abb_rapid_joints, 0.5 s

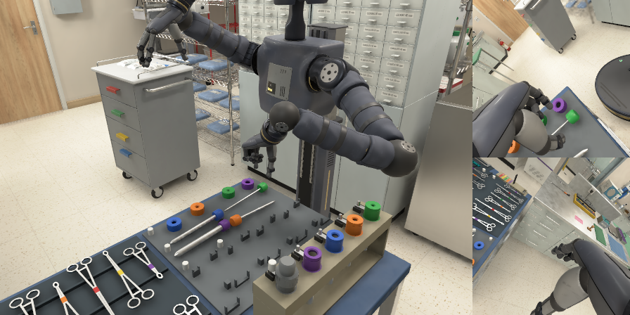R joints 121 14 -79 81 82 -98 67, 540 6 394, 0 0 -100, 100 0 0, 96, tips 15 -12 123, 21 106 124, 4 106 125, -13 107 122, -28 104 102. L joints 30 62 -19 121 103 -89 -46, 384 245 98, 0 0 -100, 2 100 0, 30, tips 15 -16 124, 15 -78 126, 6 -44 74, -10 -40 66, -22 -40 59. Torso joints 653. Base. Camera 924 926 590, -49 -74 -46, -83 56 -3
T_ROB_R: MoveAbsJ [120.5,13.6,-79.3,81.3,82.3,-98.1,66.6], vmax, fine, tool0;
T_ROB_R: g_MoveTo 96.0;
T_ROB_R: Set_thumb [14.9,-12.0,123.1];
T_ROB_R: Set_index [21.1,105.6,124.2];
T_ROB_R: Set_middle [3.9,106.3,125.3];
T_ROB_R: Set_ring [-12.5,106.7,121.6];
T_ROB_R: Set_little [-28.1,104.4,102.2];
T_ROB_L: MoveAbsJ [30.1,62.3,-19.1,120.5,103.4,-88.7,-46.3], vmax, fine, tool0;
T_ROB_L: g_MoveTo 30.0;
T_ROB_L: Set_thumb [14.7,-15.6,124.2];
T_ROB_L: Set_index [14.9,-77.6,125.5];
T_ROB_L: Set_middle [6.5,-43.5,74.1];
T_ROB_L: Set_ring [-10.0,-40.3,66.0];
T_ROB_L: Set_little [-21.6,-39.6,59.3];
Set_torso [653.0];
Set_base [0.0,0.0,0.0];

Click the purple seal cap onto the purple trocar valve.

T_ROB_L: MoveAbsJ [34.2,51.9,-28.5,121.4,93.9,-87.5,-40.6], vmax, fine, tool0;
T_ROB_L: Set_thumb [14.8,-15.5,124.2];
T_ROB_L: Set_index [14.9,-77.4,125.5];
T_ROB_L: Set_middle [6.5,-43.5,74.2];
T_ROB_L: Set_ring [-10.0,-40.3,65.4];
T_ROB_L: Set_little [-21.7,-39.7,58.8];
